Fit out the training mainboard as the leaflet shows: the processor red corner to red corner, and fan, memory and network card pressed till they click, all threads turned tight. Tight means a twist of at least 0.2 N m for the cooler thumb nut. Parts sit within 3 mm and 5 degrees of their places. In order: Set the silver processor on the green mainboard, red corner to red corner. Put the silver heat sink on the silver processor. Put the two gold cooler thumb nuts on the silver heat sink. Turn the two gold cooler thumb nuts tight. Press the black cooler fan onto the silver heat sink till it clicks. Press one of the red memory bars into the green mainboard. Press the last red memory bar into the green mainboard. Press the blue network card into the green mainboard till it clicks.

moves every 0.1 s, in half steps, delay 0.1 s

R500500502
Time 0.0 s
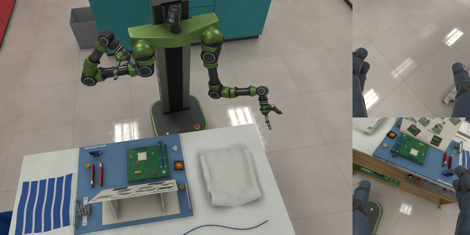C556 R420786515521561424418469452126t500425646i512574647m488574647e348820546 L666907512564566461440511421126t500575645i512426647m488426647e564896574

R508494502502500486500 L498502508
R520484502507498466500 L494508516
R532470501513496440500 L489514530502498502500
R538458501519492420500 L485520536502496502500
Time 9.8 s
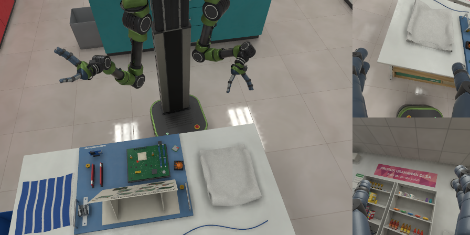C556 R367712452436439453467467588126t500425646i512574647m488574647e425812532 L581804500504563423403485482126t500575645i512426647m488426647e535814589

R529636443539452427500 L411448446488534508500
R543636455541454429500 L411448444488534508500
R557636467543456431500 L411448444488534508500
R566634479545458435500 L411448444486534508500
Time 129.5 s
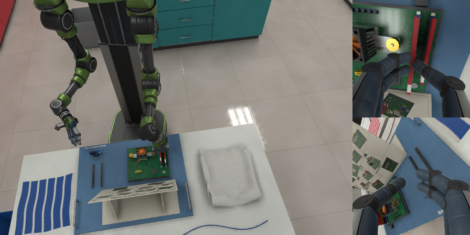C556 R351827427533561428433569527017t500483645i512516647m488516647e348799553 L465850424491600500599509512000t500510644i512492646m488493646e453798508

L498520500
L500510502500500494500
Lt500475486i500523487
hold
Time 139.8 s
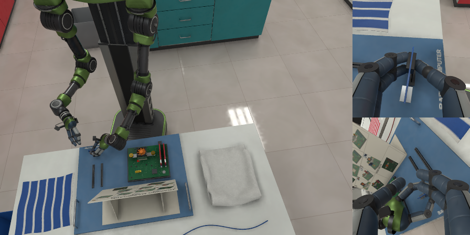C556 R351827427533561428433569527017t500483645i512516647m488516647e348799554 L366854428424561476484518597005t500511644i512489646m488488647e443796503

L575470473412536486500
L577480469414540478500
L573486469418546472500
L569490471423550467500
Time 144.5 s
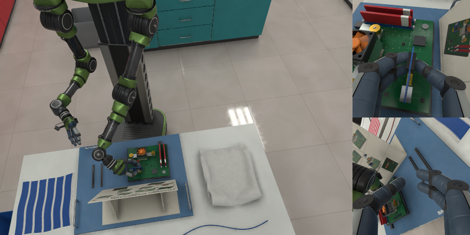C556 R351827427533561428433569527017t500483645i512516647m488516647e348799554 L434853398576562520521506402005t500511644i512489646m488489647e423775471

hold
hold
hold
L502500502498500500500
L502506502
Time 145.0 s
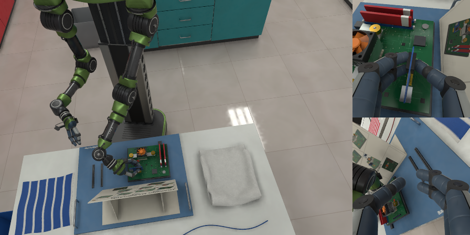C556 R351827427533561428433569527017t500483645i512516647m488516647e348799554 L434853398576562520521506402005t500511644i512489646m488489647e423774471

L502510502
L502512502
L502512502e483460468
L502510504e487466472
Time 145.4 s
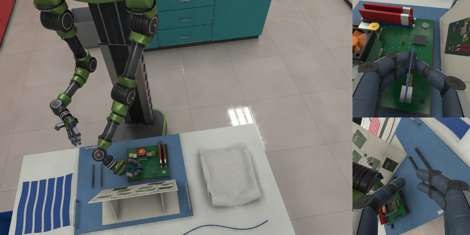C556 R351827427533561428433569527017t500483645i512516647m488516647e348799554 L435855398576562520521506402005t500511644i512489646m488489647e421770467

L502508504e490476482
Le496490492
hold
hold
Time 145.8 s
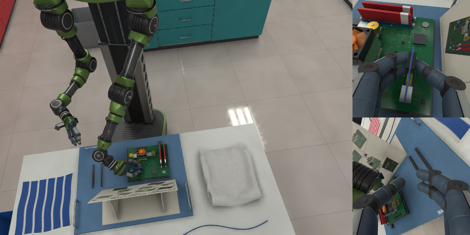C556 R351827427533561428433569527017t500483645i512516647m488516647e348799553 L435856398576562520521506402005t500511644i512489646m488489647e420767465

hold
L500498504t500476487i500524486
L500492504
L500484504
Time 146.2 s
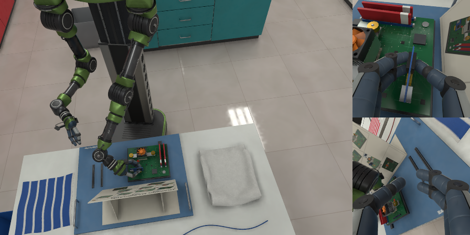C556 R351827427533561428433569527017t500483645i512516647m488516647e348799553 L435856398576562520521506402005t500511644i512489646m488489647e421770467

L500480504
L502480504
hold
hold
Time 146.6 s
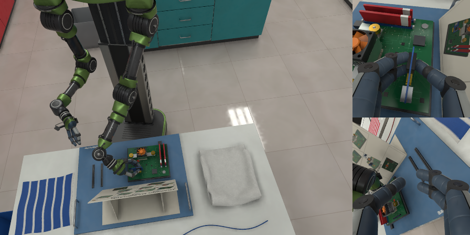C556 R351827427533561428433569527017t500483645i512516647m488516647e348799554 L435853398576562520521506402005t500512644i512489646m488489647e424776472

hold
hold
hold
hold
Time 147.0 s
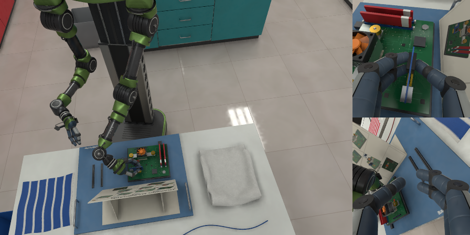C556 R351827427533561428433569527017t500483645i512516647m488516647e348799554 L435853398576562520521506402005t500512644i512489646m488489647e424776472

L500500504498502500500
L500504504
L500508504498502502500
L500510502
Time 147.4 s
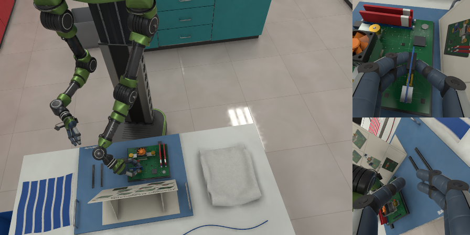C556 R351827427533561428433569527017t500483645i512516647m488516647e348799554 L435854399576562519520505402005t500512644i512489646m488489647e424776472

L502510502
L502512502
L502512502
L500514502e481458464
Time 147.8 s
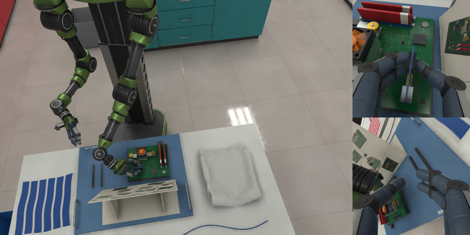C556 R351827427533561428433569527017t500483645i512516647m488516647e348799554 L435855398576562519520505402005t500512644i512489646m488489647e423774470

L500516504e473438451
L500514504e473436451
L502512506
hold
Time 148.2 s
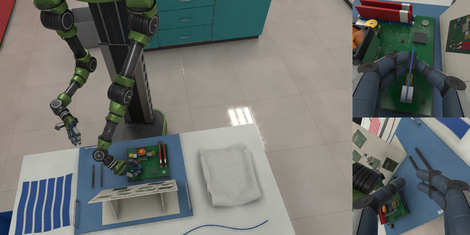C556 R351827427533561428433569527017t500483645i512516647m488516647e348799553 L435857398576562519520505402005t500512644i512489646m488489647e419765463

hold
Lt500472484i500521490m500524488
hold
hold
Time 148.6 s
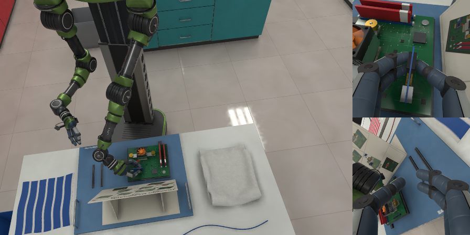C556 R351827427533561428433569527017t500483645i512516647m488516647e348799553 L435857398576562518520505402005t500511644i512489646m488489647e419764462

Lt500486493i500512495m500513495
L500510506t500501500i500501500m500501500e506518514
Lt500502500i500499500m500499500e510526518
L502508506t500502500i500498500m500498500e512532524
L502498504t500503500i500496500m500496500e514532526
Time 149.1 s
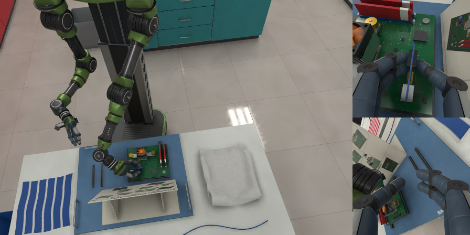C556 R351827427533561428433569527017t500483645i512516647m488516647e348799553 L434858398576563519520505402010t500514645i512487646m488487647e419767464

L502492504t500505500i500494499m500493499e517536530
L502480504t500506501i500495500e521546540
L504466504t500504501m500496500e527554549
L504448508498502500500i500498501e535564567
